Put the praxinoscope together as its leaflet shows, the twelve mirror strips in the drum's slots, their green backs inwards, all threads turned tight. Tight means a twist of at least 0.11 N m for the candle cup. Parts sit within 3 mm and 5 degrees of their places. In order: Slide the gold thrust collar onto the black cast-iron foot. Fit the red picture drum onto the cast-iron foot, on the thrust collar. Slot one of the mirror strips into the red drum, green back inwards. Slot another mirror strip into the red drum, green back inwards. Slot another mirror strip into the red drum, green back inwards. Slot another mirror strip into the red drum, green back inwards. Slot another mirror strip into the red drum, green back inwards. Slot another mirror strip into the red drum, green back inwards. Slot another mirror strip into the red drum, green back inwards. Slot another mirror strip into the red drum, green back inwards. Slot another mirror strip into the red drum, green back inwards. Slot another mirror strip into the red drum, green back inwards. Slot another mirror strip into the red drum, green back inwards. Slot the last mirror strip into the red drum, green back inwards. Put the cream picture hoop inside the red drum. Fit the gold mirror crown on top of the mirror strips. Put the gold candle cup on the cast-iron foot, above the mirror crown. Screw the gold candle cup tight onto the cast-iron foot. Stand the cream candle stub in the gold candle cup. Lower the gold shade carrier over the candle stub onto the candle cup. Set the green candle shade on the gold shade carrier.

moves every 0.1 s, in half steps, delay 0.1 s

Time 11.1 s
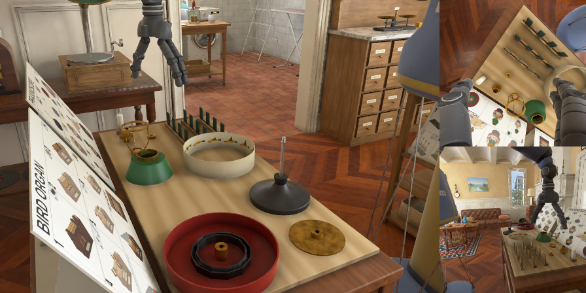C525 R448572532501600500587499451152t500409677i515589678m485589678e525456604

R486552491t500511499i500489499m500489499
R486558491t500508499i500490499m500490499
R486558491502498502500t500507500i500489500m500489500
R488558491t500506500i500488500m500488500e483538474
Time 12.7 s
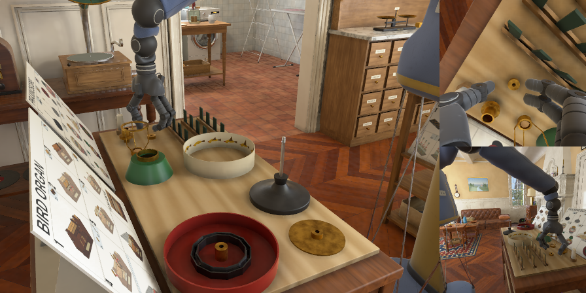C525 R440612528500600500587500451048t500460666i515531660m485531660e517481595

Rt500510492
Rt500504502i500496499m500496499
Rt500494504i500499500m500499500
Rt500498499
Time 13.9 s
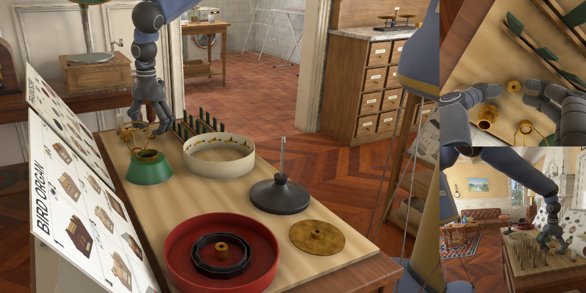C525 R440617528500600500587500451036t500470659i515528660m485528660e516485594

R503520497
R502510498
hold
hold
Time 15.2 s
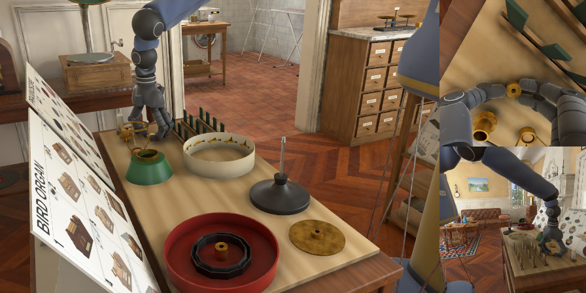C525 R440621527500600500587500451019t500477658i515519660m485519660e516487593

Rt500500499i500501500
Rt500502498i500499499m500499499
Rt500505498i500498499m500497499
R502488498
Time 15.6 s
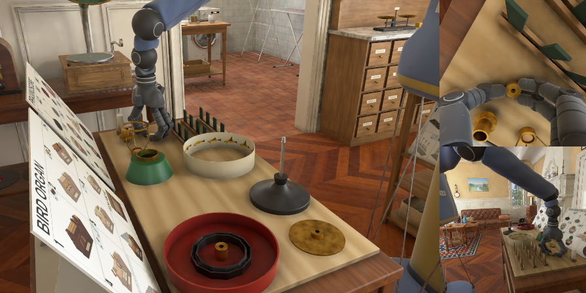C525 R440621527500600500587500451018t500477658i515518659m485518659e516487593

R502474498t500504499i500497499m500496499
R508454494500498500500i500496499e501474494
R518432486500496500500t500504499
R534428469502492500500
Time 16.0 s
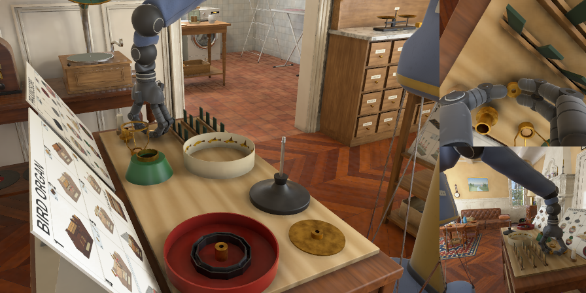C525 R441614527500600500588500452016t500479658i515518660m485517660e517480594

R555442447502484500500i500496498
R571458430500480500500m500496498
R576466425500478498500
R576466425500478498500e498476473
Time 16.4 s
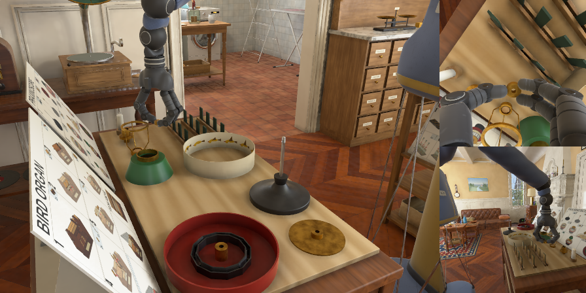C525 R453603515499600500593501463016t500479658i515518660m485517660e517474593

R577466423500478498500e497474467
R579468424500478498500e497480467
R579468424500476498500e497482467
R578468425500476498500e497482460
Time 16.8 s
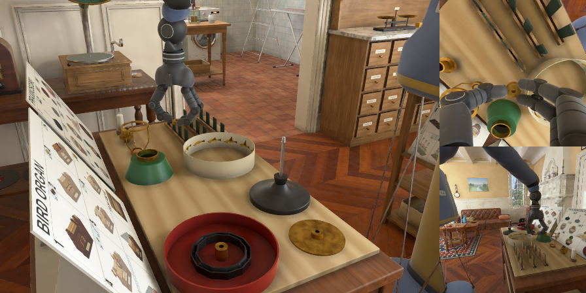C525 R471596497499600500598501482016t500479658i515518660m485517660e517468587

R576466425500478498500e497482458
R576468425500478498500e498482456
R576468425498478500500e498482452
R579468424498478500500e499482451
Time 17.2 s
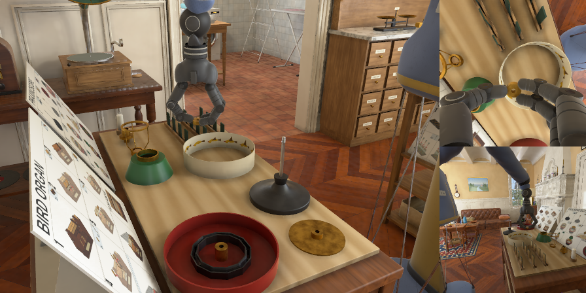C525 R485590483499600500600501497016t500479658i515518660m485517660e517462577

R578468425500478498500e500482447
R578466425500478498500e501482443
R579466424500478498500e503482441
R578468425500476500500e504482437
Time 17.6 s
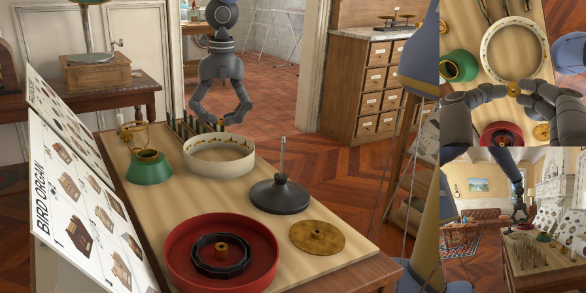C525 R502584467499600500599501513016t500479658i515518660m485517660e518457565

R576468425500476500500e506482436
R577468423500478498500e507484434
R578468425500478498500e509484432
R574468428498480500500e512482437
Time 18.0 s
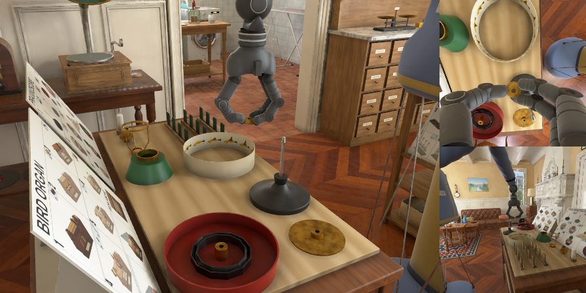C525 R518578451499600501595500530016t500479658i515518660m485517660e520452550

R566472437498482500500e513484441
R552478450500484498500t500503500i500495497
R539484464500488498500
R523490479500494500500
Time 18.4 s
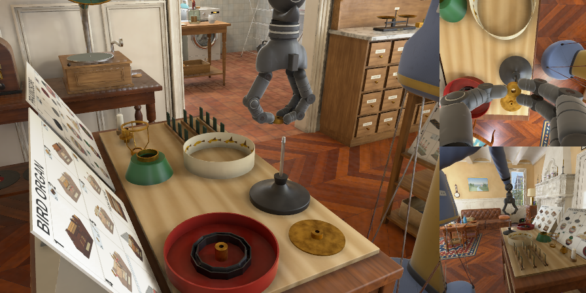C525 R531572438500600501590500543016t500479659i515518660m485517660e522448539

R510494490
hold
hold
hold
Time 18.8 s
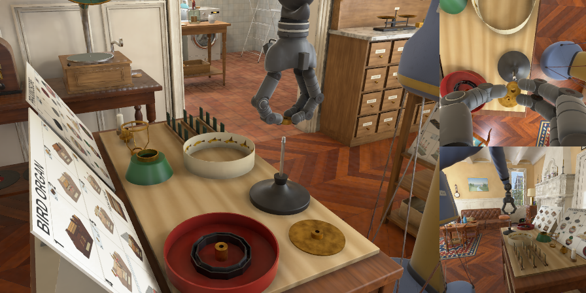C525 R532572436499600500590500544016t500478659i515518660m485517660e523448538

hold
R504510501500500498500
R503524503501500496500
R501534504503500495500
R501536504
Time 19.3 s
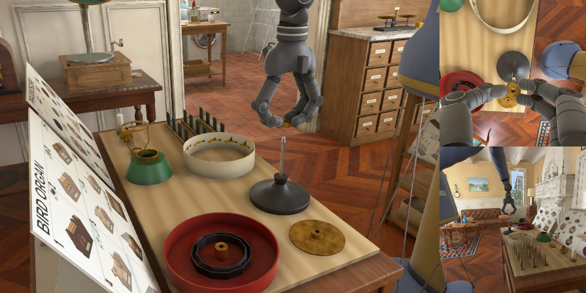C525 R532575437501600501590498544016t500478659i515518660m485517660e521452538

R503528503502500498500
R504518501
R504512499
R504510499
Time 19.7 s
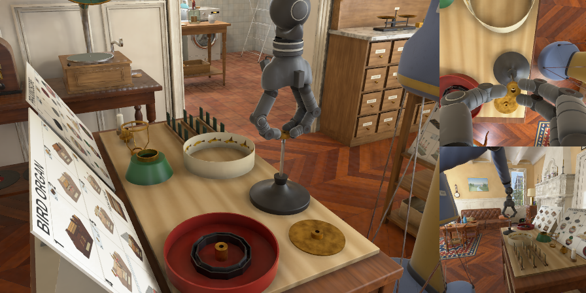C525 R532581438503600503590496544016t500478659i515518660m485517660e520455536

hold
hold
hold
hold
hold
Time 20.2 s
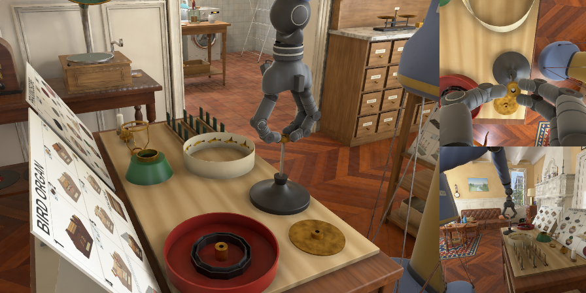C525 R532583438503600502590496544016t500478659i515518660m485517660e520456536

R502508498
R502522498
R502538500e494526492
R502550500e492532490
R502556500e490542491
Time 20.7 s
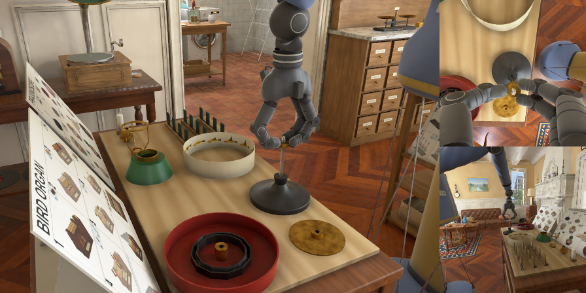C525 R532589438503600503590496544016t500478659i515518660m485517660e519460535

R502556498500500500500e492540488
R504554499
R504546501
R502534500
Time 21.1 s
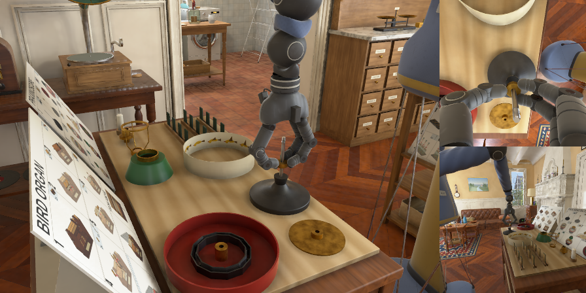C525 R532601438504600503590496544016t500478659i515518660m485517660e518468532

R502520498
R502508498
hold
hold
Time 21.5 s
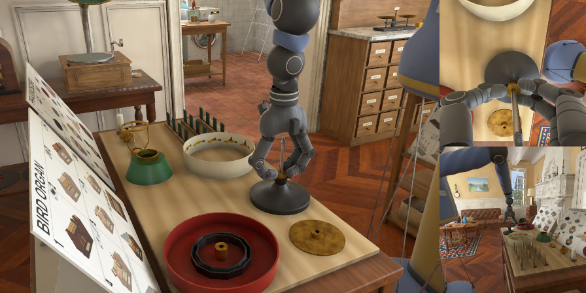C525 R532605438503600503590496544016t500478659i515518659m485516659e517470532

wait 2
Rt500501501i500499501m500501502
Rt500488512i500514513m500516514
Rt500461521i500543522m500544522
Rt500439519i500558518m500559519
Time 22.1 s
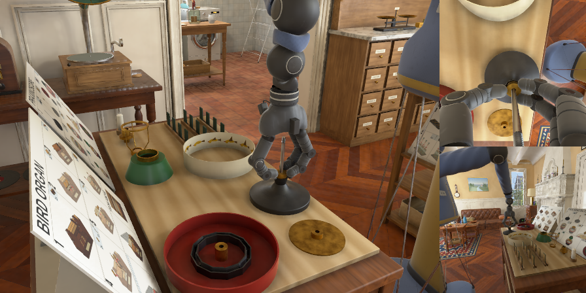C525 R532604438503600502590496544026t500474666i515524667m485520665e517469532

Rt500448506i500552506m500559515
Rt500468497m500542497
Rt500485496i500514497m500520495
Rt500495499i500509498
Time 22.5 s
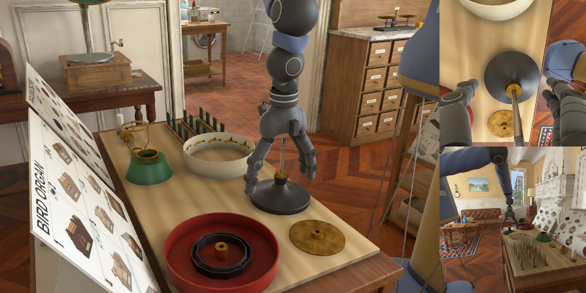C525 R532606438503600503590496544148t500412678i515583680m485583680e517470532

hold
Rt500499499
R502490498t500508499i500491500m500492500
R502474498t500511499i500488500m500488500
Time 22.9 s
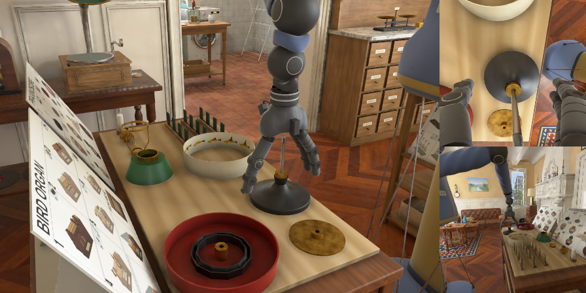C525 R532606438503600503590496544152t500410677i515590678m485589678e517470532

R502452498t500511500i500490500m500489500
R504428499t500509499i500490499m500489499
R504412499t500507500i500490500m500489500e511446515
R502404498t500506500i500490500m500489500e513440515
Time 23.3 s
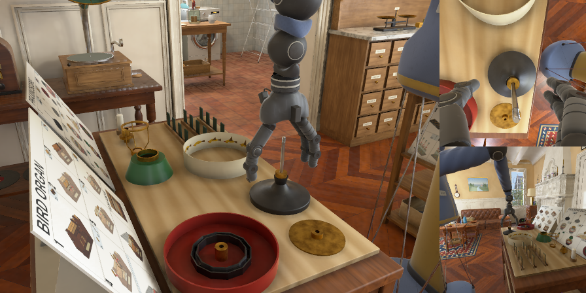C525 R533594438503600502590496544127t500424677i515574679m485573678e519461535

R501402496t500506500i500489500m500488500e515440514
R497402493t500507500i500489500m500489500e516444510
R487426475t500507500i500489500m500488500e517460489
R469464446500500500500t500508500i500489500m500488500
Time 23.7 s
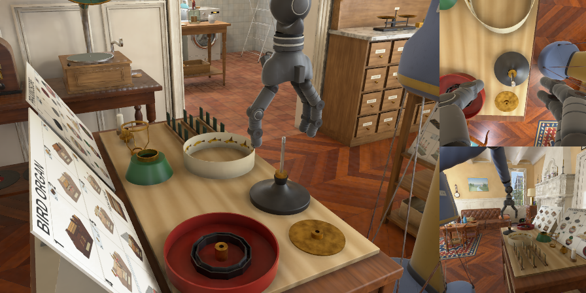C525 R532573437503600502590497544105t500432677i515561678m485559678e523449536

R457504427t500508500i500489500m500488500
R452526422t500509500i500489500m500488500
R454536424499500504500t500509500i500488500m500488500
R453536426t500509500i500488500m500488500
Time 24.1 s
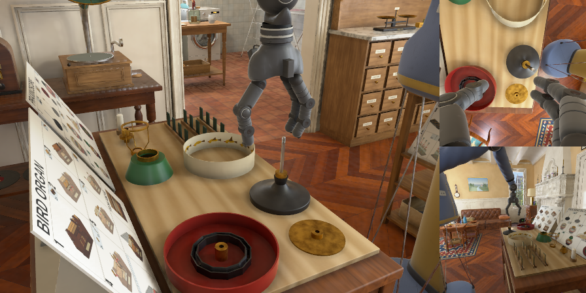C525 R522575422504600503590496544081t500442677i515548678m485545678e525453521

R455536426t500509500i500488500m500488500
R453538426497500503500t500511500i500487500m500488500
R454538424t500512500i500488500m500495500e522540419
R454538424497500505500t500512500i500494500m500495500
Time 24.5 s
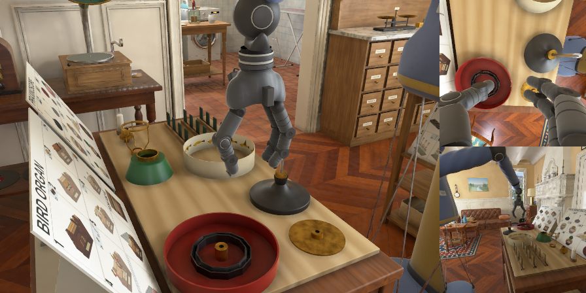C525 R511583406503600502590497544054t500455677i515533679m485530678e529461504

R454538424t500512500i500496500m500497500
R453540426m500499500
R459546435t500507498i500492498m500493498
R472558453499500506500t500503500i500499500m500499500
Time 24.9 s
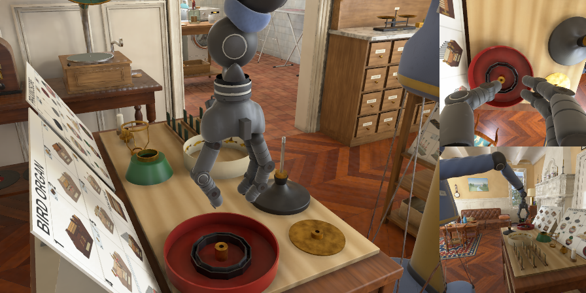C525 R501591389502600501590498544037t500468677i515527678m485527678e536472486

R484558472t500506499i500496499m500495499
R494548488t500514496i500492497m500491497
R500530500t500501500i500502500m500502500
R502512502i500505501
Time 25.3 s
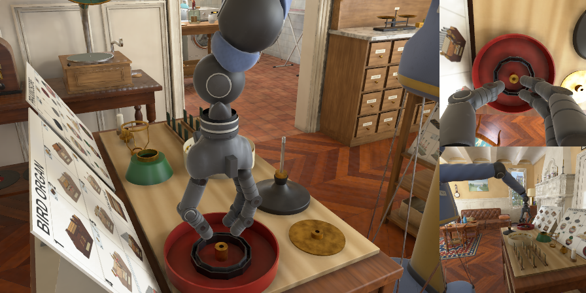C525 R497603384500600501590500544019t500478674i515520676m485520676e538480481

Rm500507502
Rm500503501
hold
hold
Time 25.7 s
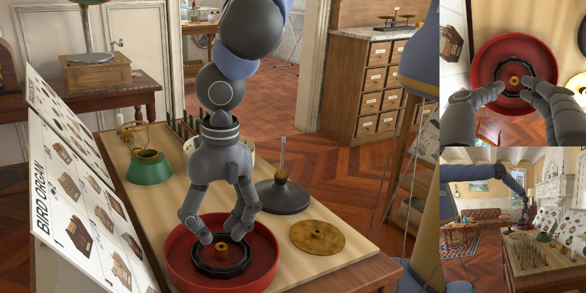C525 R497604384499600500590500544031t500472676i515526678m485526678e538480481

hold
R502498502
hold
R502498502
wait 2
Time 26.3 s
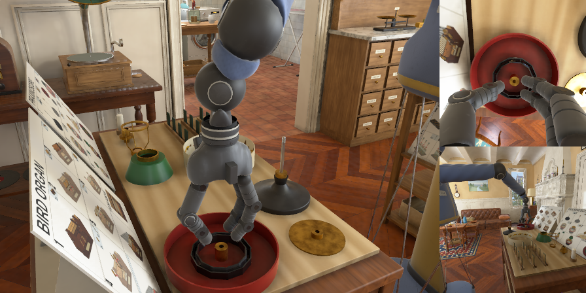C525 R497604385499600500590500544031t500472676i515526678m485526678e537480482

hold
R504508501
R503520503
R503530503
R502532502
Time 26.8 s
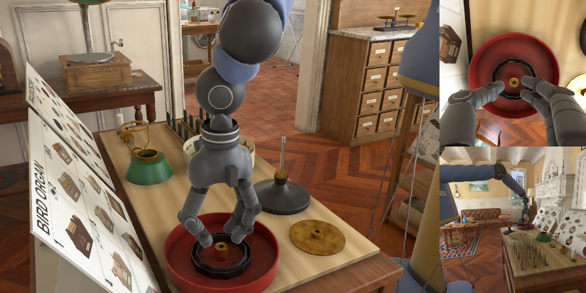C525 R497607385499600500590500544031t500472676i515526678m485526678e537483481

R504530501
R504522501
R506512501
R504502501
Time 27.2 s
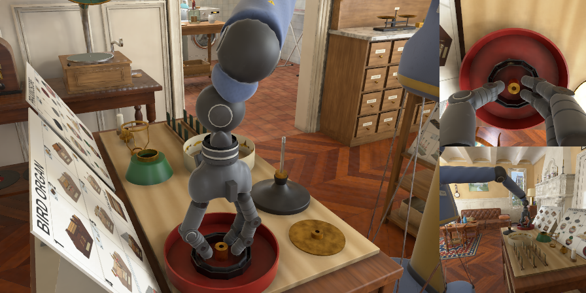C525 R497613385499600500590500544031t500472676i515526678m485526678e537487481

hold
hold
Rt500504500i500496500m500496500
hold
Ri500496500m500495500
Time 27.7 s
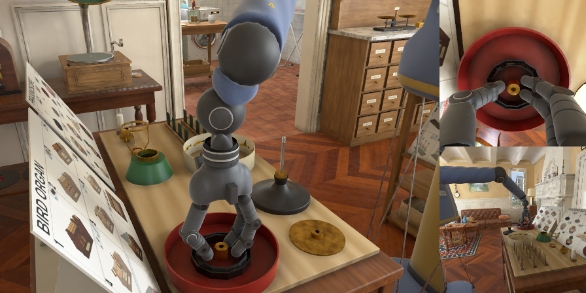C525 R498614385499600500590500544025t500476676i515523678m485523678e537487481

Rt500504500i500496500m500495500
Ri500496500m500496500
Rt500504500i500496500m500495500
Rt500504500i500496500m500495500
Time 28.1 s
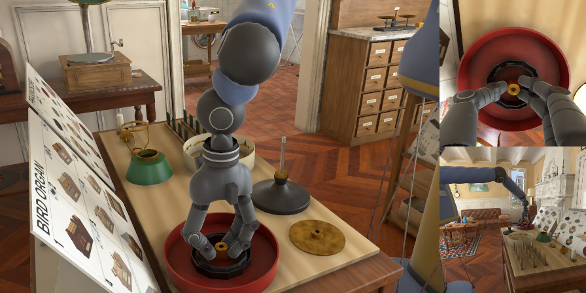C525 R498614385499600500590500544018t500479676i515519678m485519678e537487481

Rt500499500i500496500m500495500
Rt500498500i500496500m500501500
Ri500499500m500501500
Rt500512496i500493497m500491496
Rt500522492i500486494m500483494
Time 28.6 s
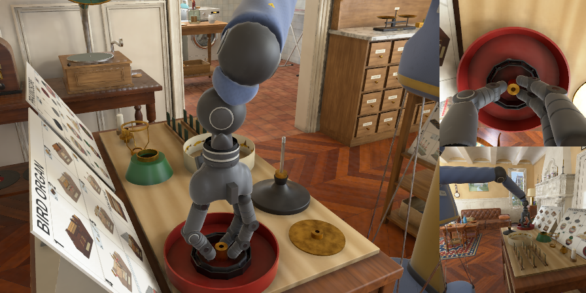C525 R498614385499600500590500544015t500479676i515515678m485517678e537487481

R502490500t500519492
R502476500t500520491i500487495m500482493
R502456500t500521490i500487494m500480491
R504434501t500523489i500484493m500478490
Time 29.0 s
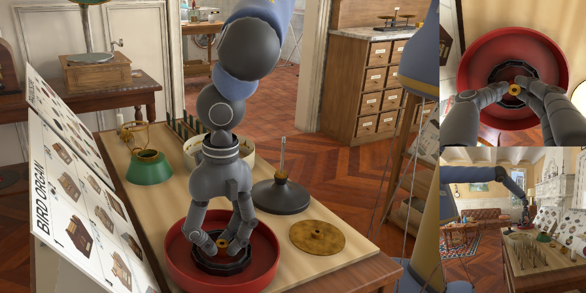C525 R498609385499600500590501544010t500482675i515513677m485517678e537484482

R504414501t500526487i500482492m500475489
R505400503t500527486m500474488e507442504
R510396510e505434513
R519398525500502498500e497434530
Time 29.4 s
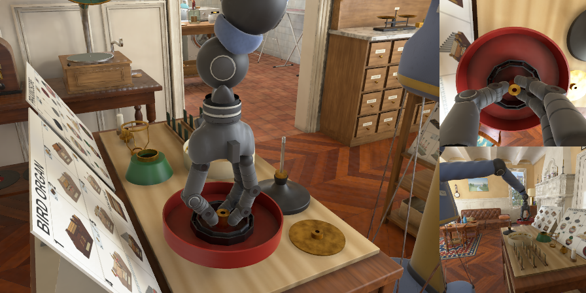C525 R498590386499600500590501544009t500483675i515512676m485517678e537470486

R531412544
R541428563500504498500
R549446575500504498500
R551458581500504498500
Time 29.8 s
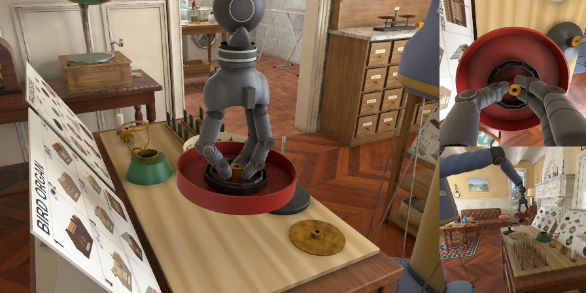C525 R508573400499600499591501541009t500483675i515512676m485517678e532457502

R555466582502504498500
R557468583502506498500e478472579
R559470583e480476580
R559468583501504496500e484476580
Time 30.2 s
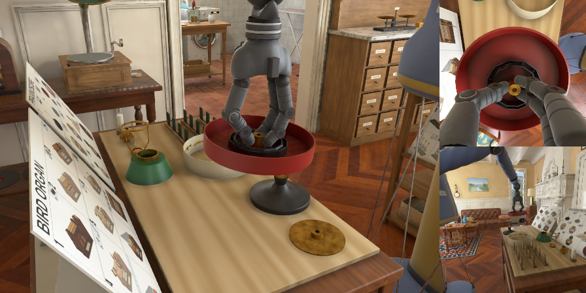C525 R518567416498600499592502538009t500483675i515512676m485517678e526449521

R557472585501506496500e486480579
R555472582
R550488571502504498500
R539518554502504498500
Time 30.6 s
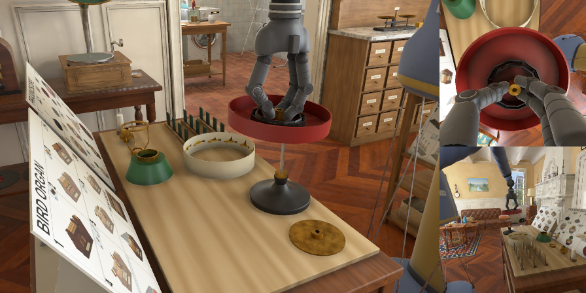C525 R529563434499600499594502535009t500483675i515512676m485517678e524444538

R525536532
R511536513
R504522501
R504508499
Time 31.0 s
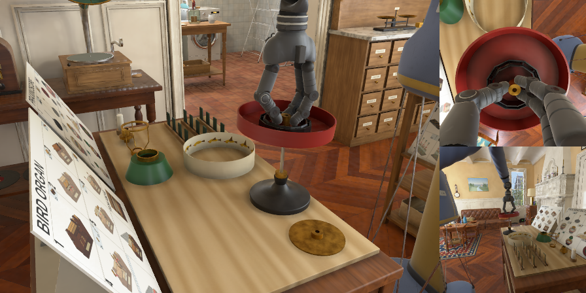C525 R532570438499600500594501534009t500483675i515512676m485517678e522449541

Rm500473487
hold
R502496498
hold
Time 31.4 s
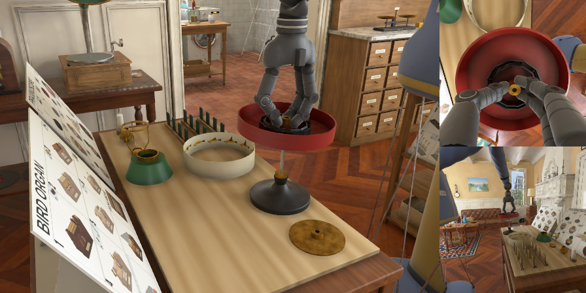C525 R532570438500600500594500534009t500483675i515512676m485517678e522449541

hold
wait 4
R505496497
hold
hold
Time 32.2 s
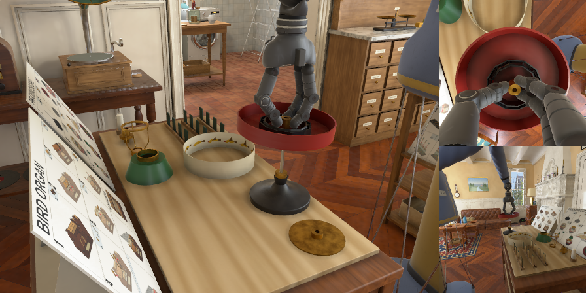C525 R532570438500600500594500534009t500483675i515512676m485517678e522449540

R502496498
Rt500526487i500484493
R500502500501500496500
R498510502500496492500
R498516502498496489500
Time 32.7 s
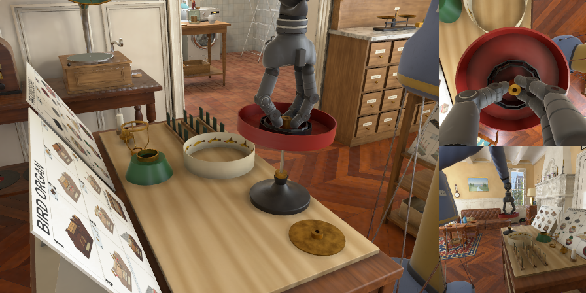C525 R532572438503600500594497535009t500483675i515512676m485517678e521451541

R500514500499498494500
R502512498
R505510497
R504508499e499506496
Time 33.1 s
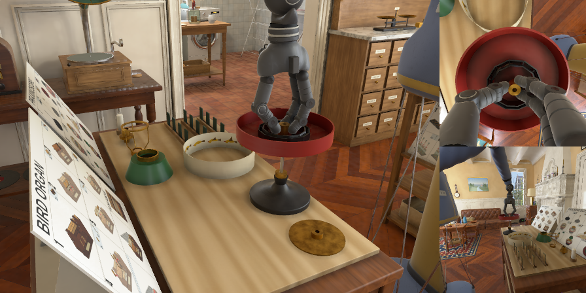C525 R531575438506600500593495536009t500483675i515512676m485517678e520454541

Rm500472486e500500498
hold
hold
hold
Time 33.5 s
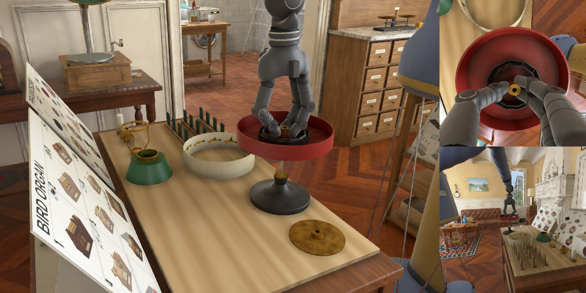C525 R531576438506600500593495536009t500483675i515512676m485516678e520454541

hold
R502510498
R502526498
R502546498
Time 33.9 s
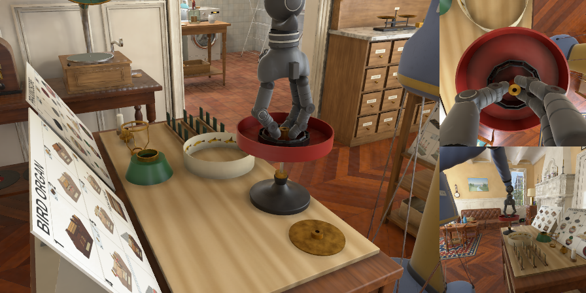C525 R531579438506600500593495536009t500483675i515512676m485516678e520456541

R502558498
R502562498500498500500
R502558500e492538488
R502544500
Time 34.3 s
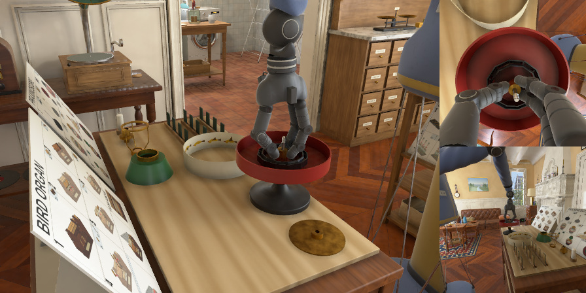C525 R531594438506600500593494537009t500483675i515512676m485516678e518464538

R502526498
R502510500
hold
hold
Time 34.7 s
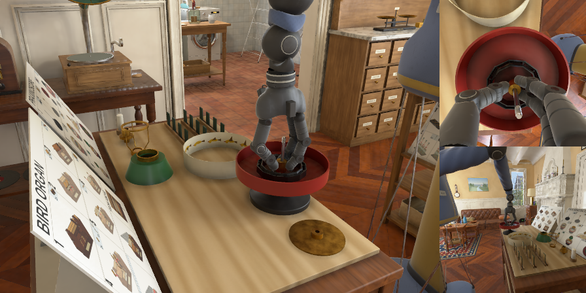C525 R531596438506600500593495537009t500483675i515512676m485516678e517467538

Rt500514494i500492497m500485494
R502500498t500501500i500499500m500499500
Rt500499500i500501500m500501500
Rt500497500i500502500m500502500
Rt500497500i500503500m500503500
Rt500494500i500509500m500505499
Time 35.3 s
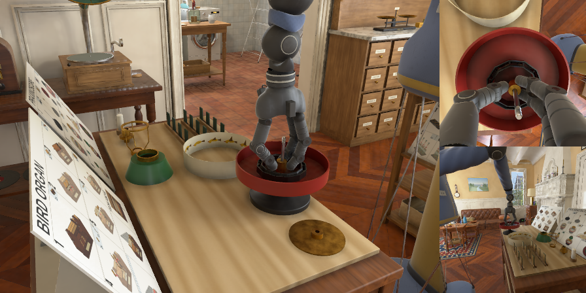C525 R531597438506600500593495537015t500479675i515515677m485520679e517467538

Ri500511501m500505499
R504496499t500497501i500511501
Rt500499501i500504501m500501500
Rt500499501
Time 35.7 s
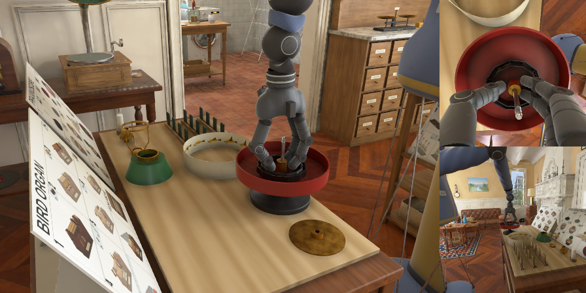C525 R531596438506600500593495537028t500475676i515526678m485525678e517467538

R502490500
R502478498i500499500
R502456498
R502432498
